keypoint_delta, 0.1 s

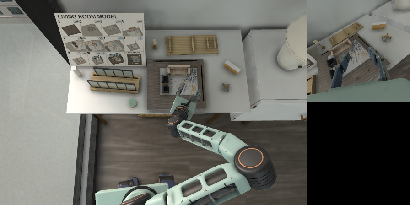R 176 1055 355, 32 59 74, 92 0 -40, 69. Base. Camera 1172, 0 96 27, 100 0 0

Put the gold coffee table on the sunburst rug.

R534509515535498501528498469 B500500500
